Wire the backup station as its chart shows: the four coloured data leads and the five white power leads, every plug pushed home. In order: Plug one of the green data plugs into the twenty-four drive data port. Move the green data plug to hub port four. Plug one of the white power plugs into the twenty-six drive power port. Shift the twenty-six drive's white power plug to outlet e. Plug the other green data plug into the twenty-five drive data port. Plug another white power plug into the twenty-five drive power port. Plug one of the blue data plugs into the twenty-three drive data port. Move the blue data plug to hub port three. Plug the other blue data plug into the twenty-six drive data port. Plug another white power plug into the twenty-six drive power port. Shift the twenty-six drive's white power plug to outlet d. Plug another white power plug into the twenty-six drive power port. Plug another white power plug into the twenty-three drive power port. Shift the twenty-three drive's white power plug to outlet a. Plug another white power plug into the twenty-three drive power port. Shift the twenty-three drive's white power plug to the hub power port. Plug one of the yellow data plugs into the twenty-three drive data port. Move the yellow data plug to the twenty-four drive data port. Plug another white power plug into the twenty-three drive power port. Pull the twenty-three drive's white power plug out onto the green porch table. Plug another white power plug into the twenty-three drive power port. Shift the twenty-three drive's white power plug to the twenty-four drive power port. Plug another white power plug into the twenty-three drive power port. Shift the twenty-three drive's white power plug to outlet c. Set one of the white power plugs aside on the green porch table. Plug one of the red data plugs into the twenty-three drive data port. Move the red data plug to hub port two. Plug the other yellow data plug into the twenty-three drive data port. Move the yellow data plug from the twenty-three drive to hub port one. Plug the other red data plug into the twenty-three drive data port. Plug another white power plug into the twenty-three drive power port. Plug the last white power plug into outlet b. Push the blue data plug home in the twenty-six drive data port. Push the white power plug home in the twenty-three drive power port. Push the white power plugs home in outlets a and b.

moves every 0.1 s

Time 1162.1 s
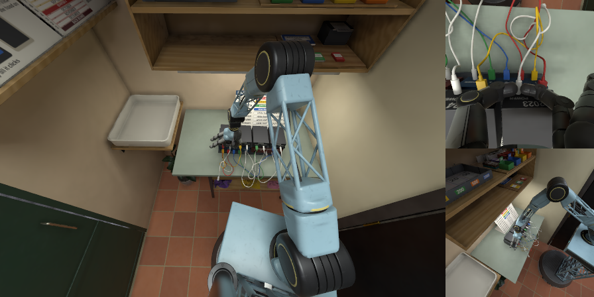C557 R511722403491599494401492506003t500484659i530626655m500511661r470626655e537555350

R500500501
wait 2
Rt500513492m500480487
Rt500503498m500495497
Rt500499500m500500501
R501500501m500501500
Rt500499500
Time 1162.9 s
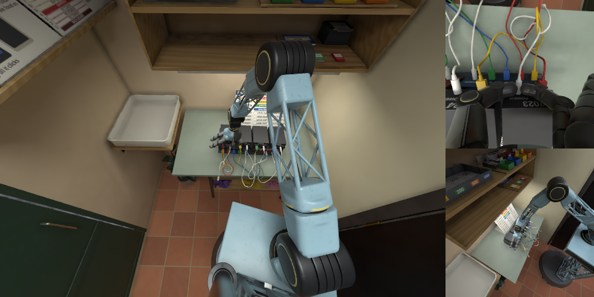C557 R511721402491599494401492506004t500484659i530627655m500511661r470626655e537555350

Rt500498500m500502500
Rt500495500m500505500
Rt500492499i500499501m500508499r500499501
Rt500489499m500509499
Rt500490498i500498501
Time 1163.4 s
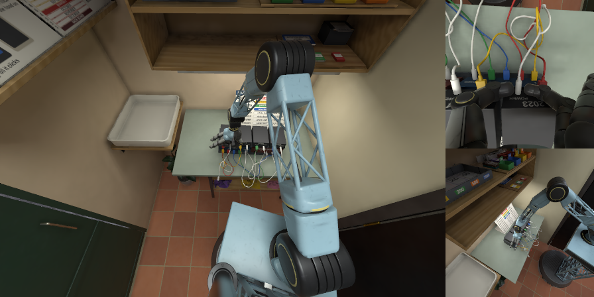C557 R511722402491599494401492506017t500478658i530626656m500518660r470626656e537555350

Rt500492499i500499501r500499501
hold
hold
Rt500499501i500499501
R501499501t500500501
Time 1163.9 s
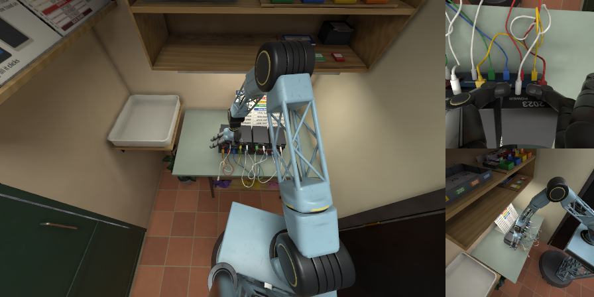C557 R511722402491599494401492506027t500471657i530625657m500522660r470625657e537555350

R501497500t500501501
R501493499t500502501
R502487498
R502482497t500503501
R502476496t500503500
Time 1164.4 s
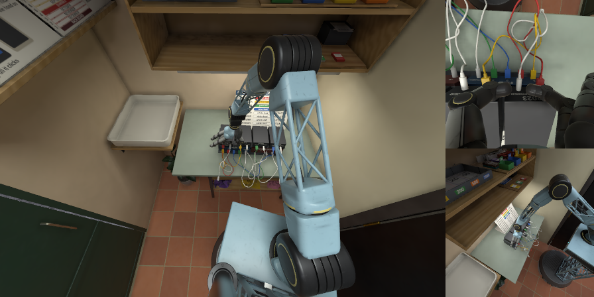C557 R511716401491599494400492505025t500473658i530625657m500522660r470625657e538551347

R502475496t500503500
R502480497
R501487498
R500490500e497494494
R500491500
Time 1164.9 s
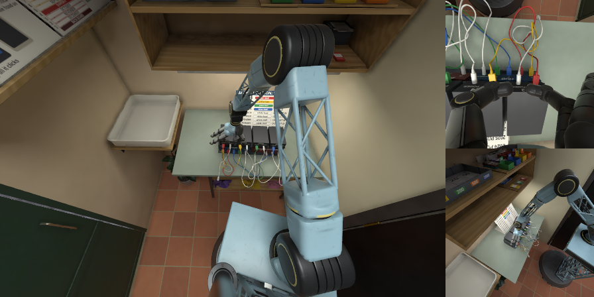C557 R512707400491599494400491505023t500476658i530625657m500522660r470625657e539544342

R500493499
R500495500
R500497500
hold
hold
hold
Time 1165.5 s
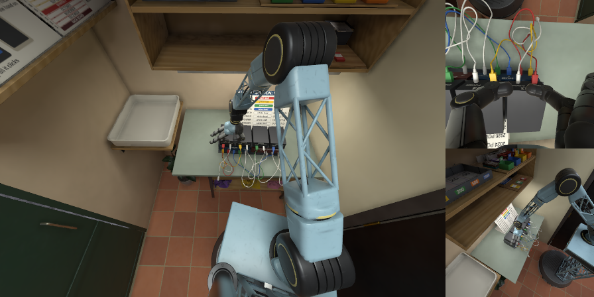C557 R512705400491599494400492505023t500476658i530625657m500522660r470625657e539543341

Rt500500501m500501501
Rt500490510m500511509
Rt500466520m500534519
Rt500446519m500555518
Rt500443509m500552509
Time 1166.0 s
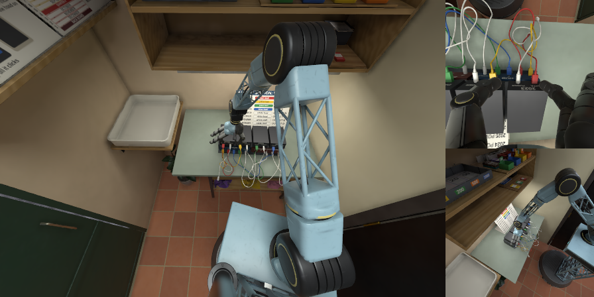C557 R512705400491599494400492505101t500439680i530625657m500563681r470625657e539543341

Rt500463501
Rt500478496m500519497
Rm500509498
Rt500495498
Rt500498497m500500499
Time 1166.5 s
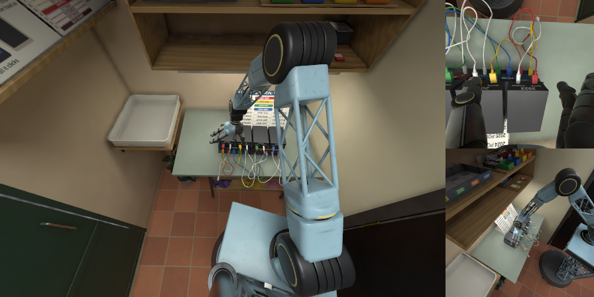C557 R512705400491599494400492505152t500408677i530625657m500590678r470625657e539543341

Rt500501500m500487504
Rt500524508m500480506
Rt500528509m500480505
Rt500524507m500480504
Rt500515503m500480503
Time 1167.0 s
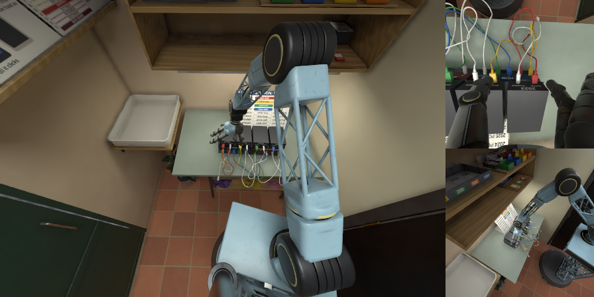C557 R512705400491599494400492505110t500433684i530625657m500565684r470625657e539543341

Rt500509501m500480502
Rt500509501m500481501
Rt500508500m500486500
Rt500509500m500490499
Rt500510498m500493498
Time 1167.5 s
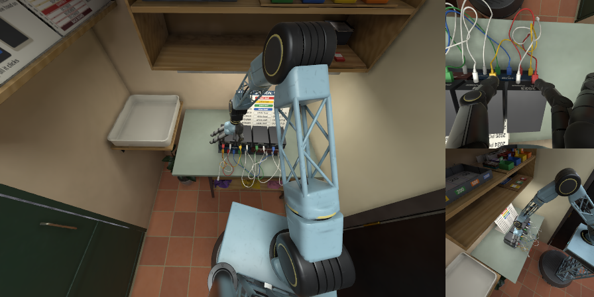C557 R512705400491599494400492505075t500444685i530625657m500542685r470625657e539543341

Rt500511498m500494498
Rt500511498m500495498
R500499496t500504495m500479494
R498498486500501499500t500527493
R496497476500505498500t500522494m500488496
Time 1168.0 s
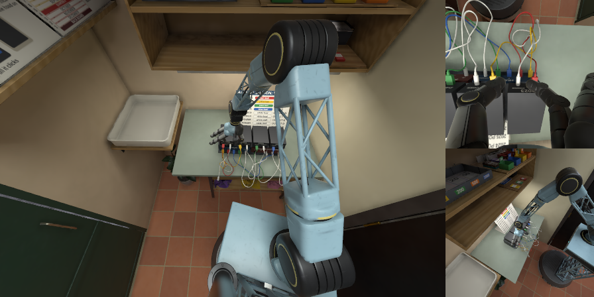C557 R512705398492599494400492506043t500458680i530625657m500524680r470625657e538542340

R495496470500511494500m500498498
R496496470500518491500
R496496469500522489500e464488478
R497497468500524489500t500501499e471490480
R499498469502525489500e474492481
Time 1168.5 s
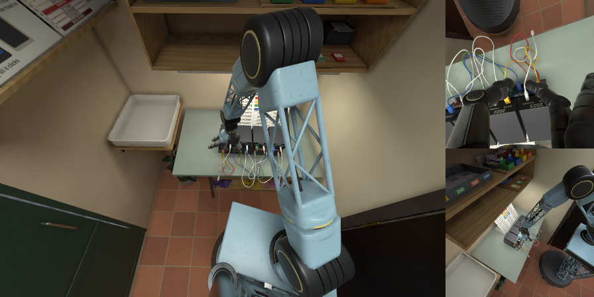C557 R510703381505600495409507541022t500476676i530625657m500521678r470625657e524536330

R499500469503525489500e475494482
R497502469504525490500e470496481
R497504470504525491500
R496506470506526492500
R496508471507527493500
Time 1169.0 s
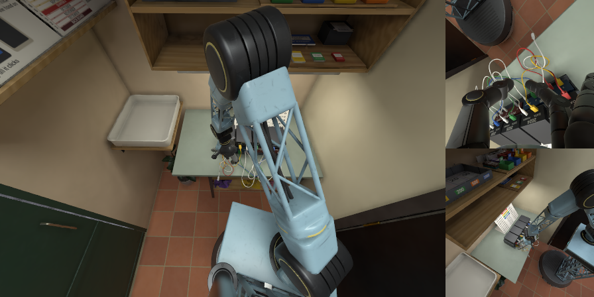C557 R509705365518598498439513578022t500476676i530625657m500522678r470625657e508534319

R495509472509528494500
R495510475510529496500
R493512478511529498500
R493513481512529500500
R492513483513528502500
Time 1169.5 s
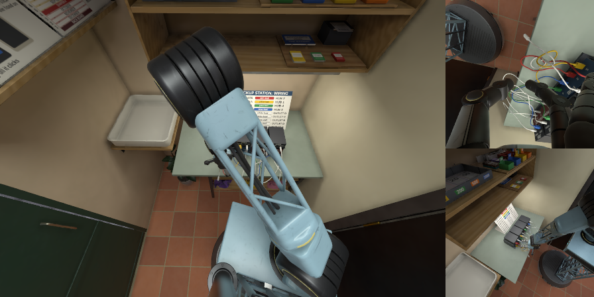C557 R506711354522597505487498599022t500476676i530625657m500522678r470625657e489537307

R491513486513528504500
R492514488513528505500
R491514491513527507500
R490514491513527508500
R491514492512527510500
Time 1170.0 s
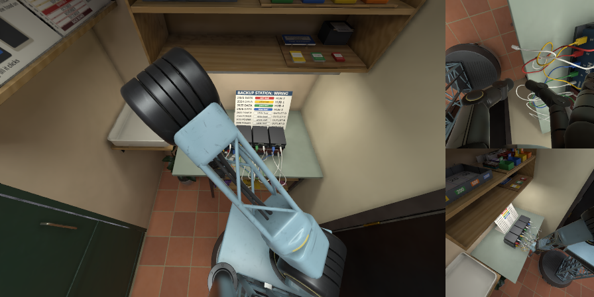C557 R501718349517597517537477590022t500476676i530625657m500522678r470625657e479542302

R491514493512527511500
R491513495512526512500
R491513495511526512500
R491513495510527513500
R491514495510527514500
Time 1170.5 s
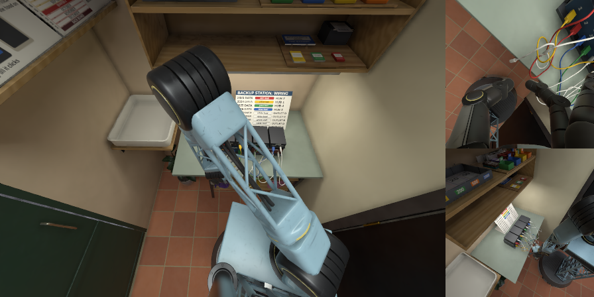C557 R496725347509595531579475556022t500476676i530625657m500522678r470625657e485545312

R492514495509527514500
R492514496508527514500
R492514496507527514500
R493514497506526514500e516522532
R495514498505525513500e514523529
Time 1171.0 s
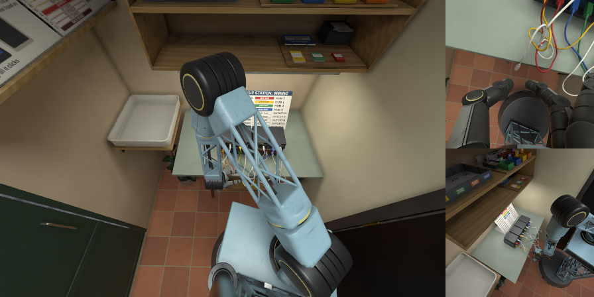C557 R492733345504591540599492509022t500476676i530625657m500522678r470625657e494554329

R497513500504523512500e513522526
R499512502503520510500
R500512505502515507500
R500515509501507504500
R500515509
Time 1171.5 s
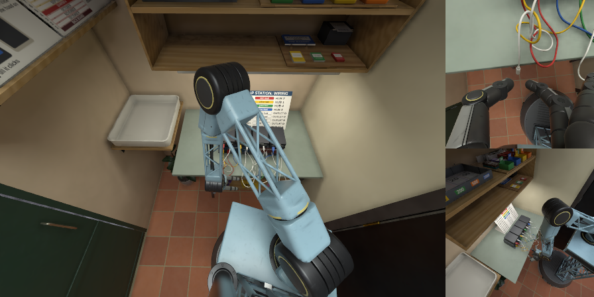C557 R492740348504590543598504483022t500476676i530625657m500522678r470625657e498564340

R501509506
hold
hold
hold
hold
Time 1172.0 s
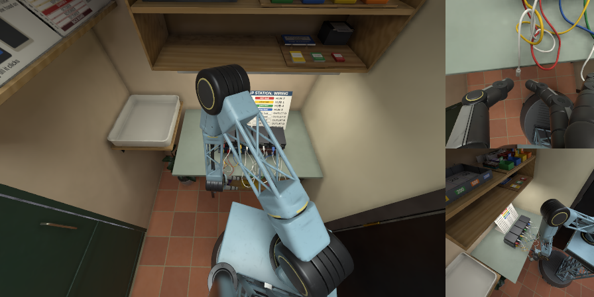C557 R492741349503590543598504483022t500476676i530625657m500522678r470625657e499566342

R500501500
R501503501499499500500
R501504502498498499500
R501505503498498499500
R500505502498498499500
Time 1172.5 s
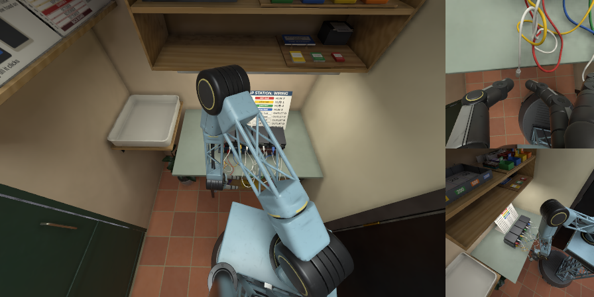C557 R492743350503591541599503485022t500476676i530625657m500522678r470625657e499567343

R501506502497498499500
R501505502497498499500
R501505502497498500500
R500505502
R501505503
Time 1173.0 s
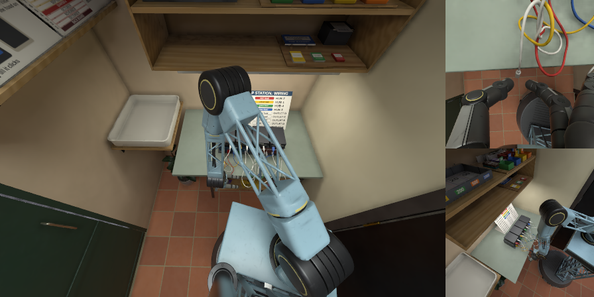C557 R492746351503593537599502488022t500476676i530625657m500522678r470625657e500568344

R500505504
R500504504
R500504504
R500504504
R500504504
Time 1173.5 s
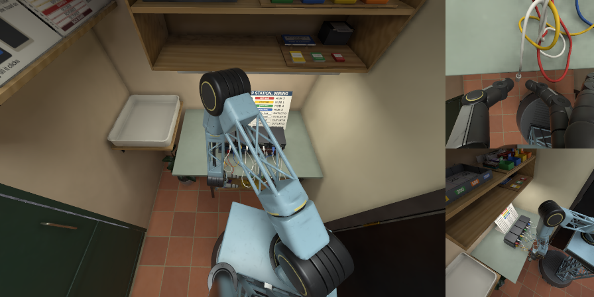C557 R492748353503593537599502488022t500476676i530625657m500522678r470625657e500571345

R501504504
R501503505
R501503505
R500502505
R500502504
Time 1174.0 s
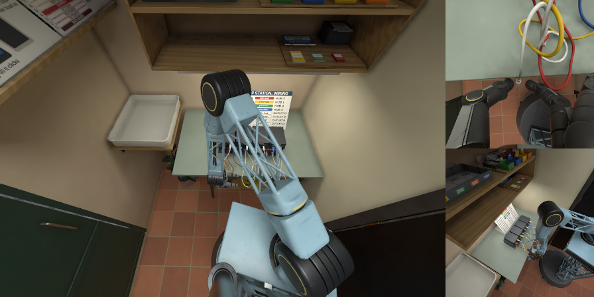C557 R492750355503593537599502488022t500476676i530625657m500522678r470625657e501572346

hold
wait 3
R500501501t500501500m500498500
R499502502501499499500t500504500m500495500
hold
Rt500504500m500495500
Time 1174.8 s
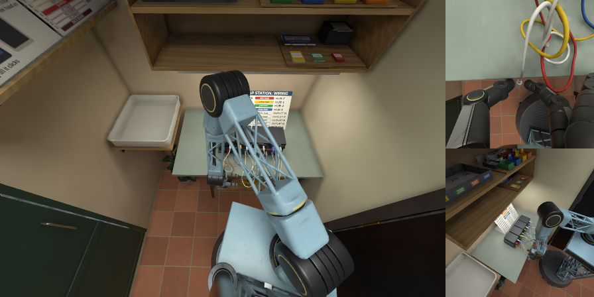C557 R492750356503593538599501490018t500478675i530625657m500519678r470625657e500573346

R500500502500501500500t500504500m500495500
Rt500504500m500495500
Rt500504500m500495500
Rt500505500m500495500
Rt500506498i500499501m500491496r500499501
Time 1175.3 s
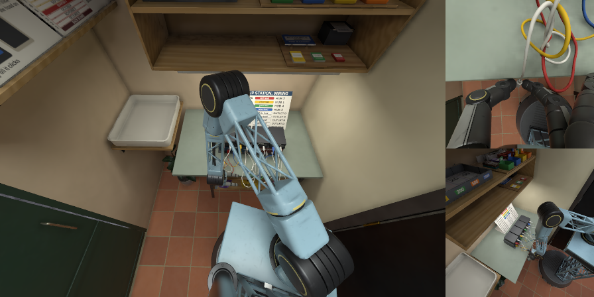C557 R492750356503593537599501489009t500481676i530625657m500513679r470625657e500573346

Rt500517492i500496503m500474486r500495505
Rt500527485i500493506m500460474r500493506
Rt500530483i500492507m500458472r500493506
Rt500530484m500458472r500492506
Ri500492506r500492506
